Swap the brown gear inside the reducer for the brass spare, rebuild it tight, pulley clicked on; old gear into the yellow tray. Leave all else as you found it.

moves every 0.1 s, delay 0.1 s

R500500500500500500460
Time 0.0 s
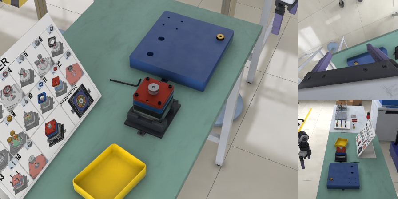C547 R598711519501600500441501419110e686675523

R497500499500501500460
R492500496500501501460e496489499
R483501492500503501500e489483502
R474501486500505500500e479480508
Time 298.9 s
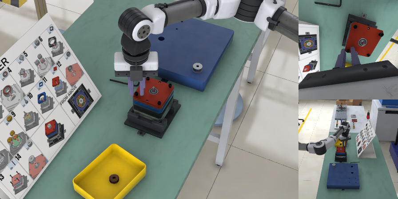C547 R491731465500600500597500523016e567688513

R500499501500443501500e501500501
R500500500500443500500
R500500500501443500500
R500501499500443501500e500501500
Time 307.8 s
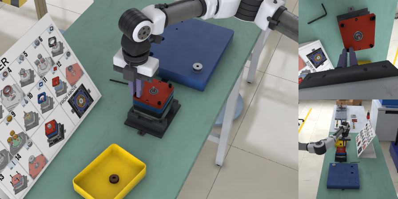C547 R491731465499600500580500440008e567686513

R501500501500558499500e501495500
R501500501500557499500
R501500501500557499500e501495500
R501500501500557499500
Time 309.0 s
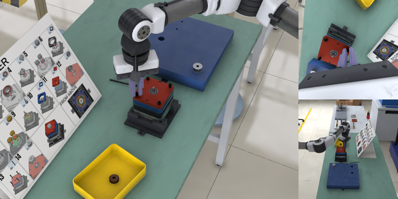C547 R491731465500600499401500486008e568681513

R500500500500555500510e500494499
R500500500500543500509
R500500500500527500500
R500500500500513500500
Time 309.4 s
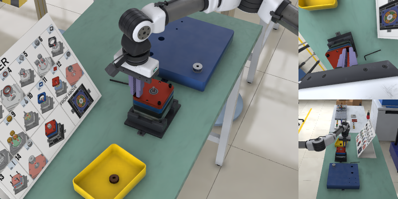C547 R491731465500600500417500556007e569679513

hold
hold
hold
hold
R500500500500477500500
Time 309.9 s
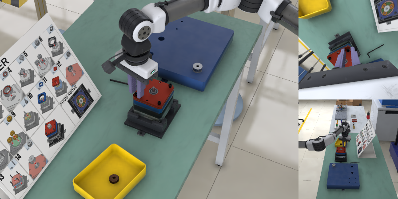C547 R491731465500600500425500566017e569679513

R500500500500455500500e499504500
R500500500500444500500
R500500500500443500500e499505500
R500500500500443500500
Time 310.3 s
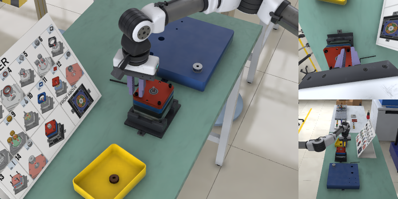C547 R491731465500600500401500511017e568681513

R500500500500443501500e499503500
R500500500500443501500
R500500500501443501500
R500500500501443500500e500503500
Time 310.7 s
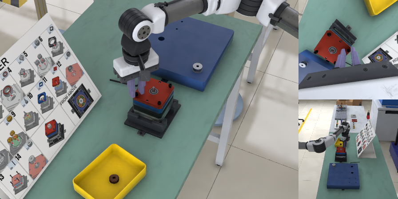C547 R491731465500600500418500443017e568682513

R500500500500443500500
R500500500500443500500
R500501500500443500500e498504499
R500501500500443501500
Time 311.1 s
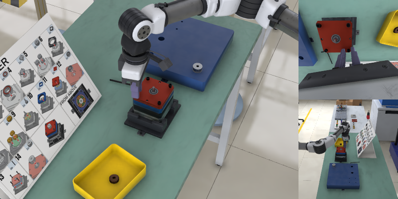C547 R491731465500600500486500401017e567685513

R500499500500443501500e501501501
R500500500500443501500
R500500500501443500500
R500500500501443500500e499502499
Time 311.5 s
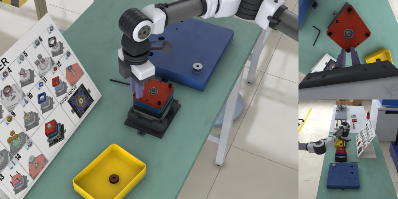C547 R491731465500600500562500422017e567686513

R500500500500443500500
R500500501500443501500e499501500
R500501500500442501500
R500500500500442501500e501501501
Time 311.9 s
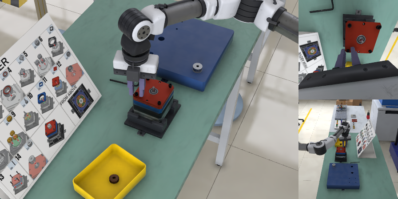C547 R491731465500600500600500502017e567688513

R500500500500443500500
R500499501500443500500e500502500
R500500500500443501500
R500500500500443501500e501501501
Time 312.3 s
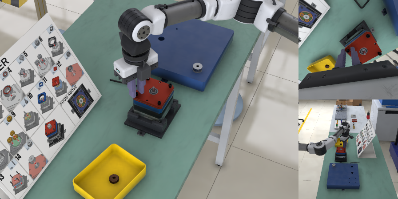C547 R491731465500600500574500568017e567688513

R500501500500443500500
R500500500501443500500e501499500
R500500500500445501483
R500500500500458501500
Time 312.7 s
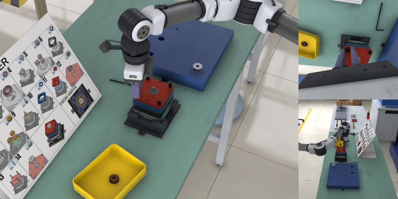C547 R491731465500600500501500600017e567689513

R500500500500477500500
R500500500500510500500e500498500
R500500500500539500500
R500500501500554500500e501497501
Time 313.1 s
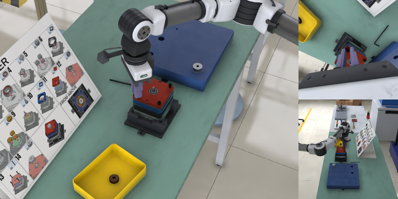C547 R491731465500600500470500595009e567689513

R500500501500557499500
R500500501500557499500e499496499
R500500501500557499500
R500500501500557500500e500495500
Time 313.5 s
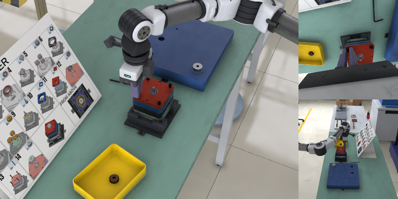C547 R491731465500600500546500589008e567689513

R500500501500558500500
R500500502500558499500
R500500502500557499500e499497499
R500500502500557499500
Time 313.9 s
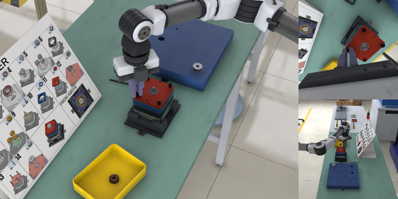C547 R491731465500600499599500516008e567688513

R501500502501557499500e502495501
R501500502501557499500
R501500502500557499500e500496500
R501500502500558499500
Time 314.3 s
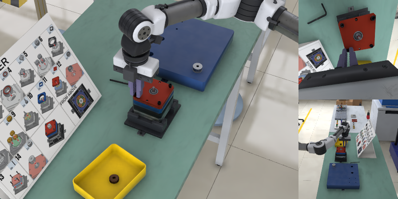C547 R491731465499600500585500448008e567687513

R501500502500558499500e501495500
R501500501500557498500
R502500501500557498500e500495499
R502500501500557499500
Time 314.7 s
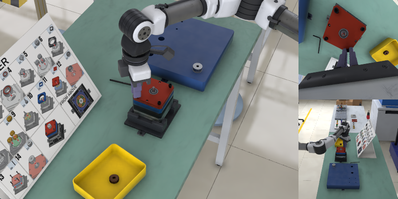C547 R491731465499600500520500402008e567685513

R502500501500557499500e502494501
R502500501499557499500
R501500501499557499500e501494500
R501500500500557499500
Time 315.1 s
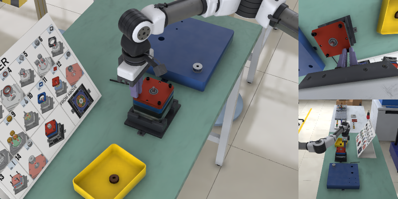C547 R491731465500600500434500425008e568683513

R501500500500557499500
R501500500500557499500e500494499
R501500500500557499500
R501500500500557499500e501492499
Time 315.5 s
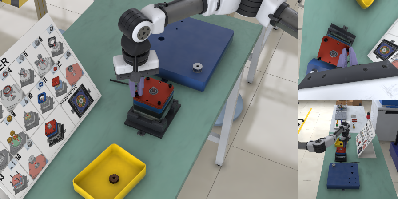C547 R491731465500600500401500486008e568682513

R501500500500555499510
R500500500500542500509
R500500500500527500500
R500499500500513500500
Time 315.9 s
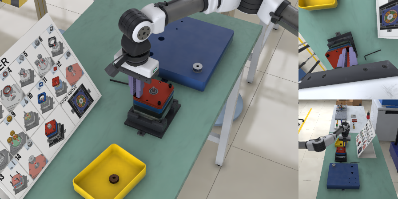C547 R491731465500600500417500556008e568680513

hold
R500500500500501500500
hold
hold
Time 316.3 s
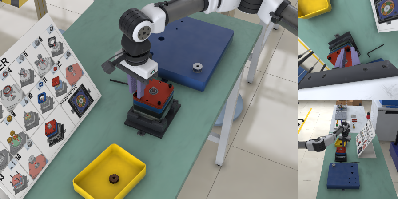C547 R491731465500600500425500566017e568679513

hold
R500500500500477500500e500499500
R500500500500454500500
R500500500500443500500e499505500
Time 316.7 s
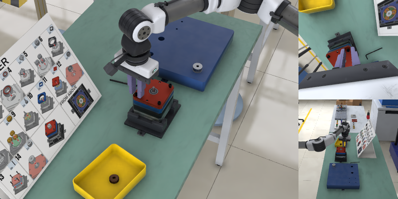C547 R491731466500600500408500540017e568680513

R500500500500443500500
R500500500500443501500e499503500
R500500500500443501500
R500500500500443500500
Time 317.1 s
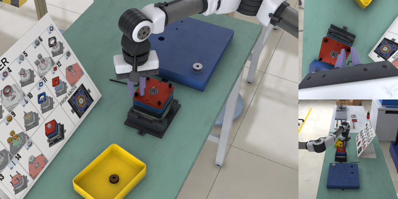C547 R491731465500600500405500470017e568682513

R500500500500443500500e499505500
R500500500500443501500
R500500500501443501500e501503501
R500500500501443500500
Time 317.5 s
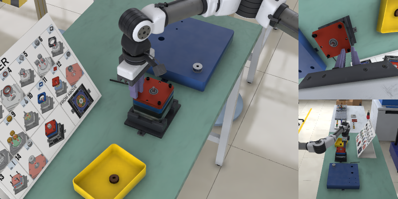C547 R491731465500600500466500406017e568684513

R500500500501443500500e500503500
R500500500500443500500
R500500500500442500500e500502500
R500501500500442500500
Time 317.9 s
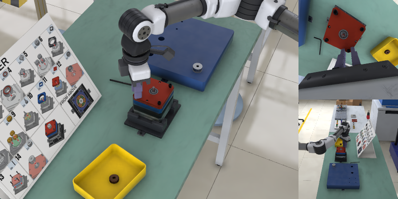C547 R491731465500600500546500411017e567686513

R500500500500443501500e499503500
R500500500500443501500
R500500500500443500500e500502500
R500501500500443500500
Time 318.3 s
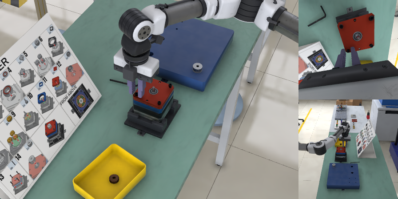C547 R491731465500600500596500472017e567687513

R500500500500443501500e501500501
R500500500500443501500
R500499500501443501500
R500500500500443500500e499501499
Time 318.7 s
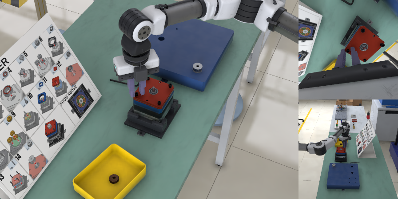C547 R491731465500600500591500542017e567688513

R500500500500443500500
R500500501500443501500e501501501
R500500500500442501500
R500500500500443500500e499501499
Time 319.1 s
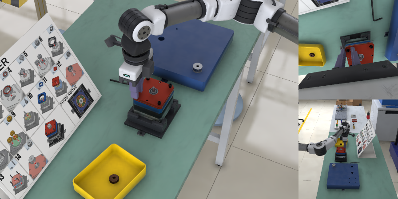C547 R491731466500600500521500598017e567689513

R500500500500445500483
R500500500500458501500
R500501500500476501500
R500500500500509500500e500497500
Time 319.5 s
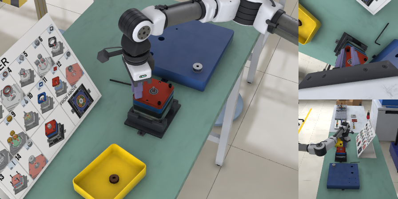C547 R491731465500600500463500593008e567690513

R500500501500539499500
R500500501500555499500e502496501
R500500501500558500500
R500500501500558500500
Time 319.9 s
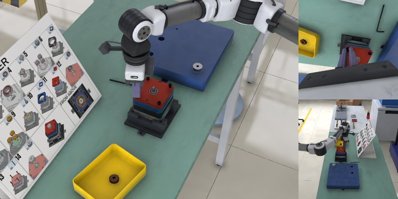C547 R491731465500600500517500599007e567689513

R500500501500557499500e500497500
R500500501500557499500
R500500502500558499500e500496500
R500500502500558499500
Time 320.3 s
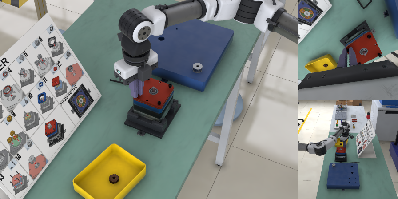C547 R491731465500600499589501546007e567688513

R500500502500558499500e502496501
R500500502501558499500
R501500502501558499500
R501500502500557499500e500496500
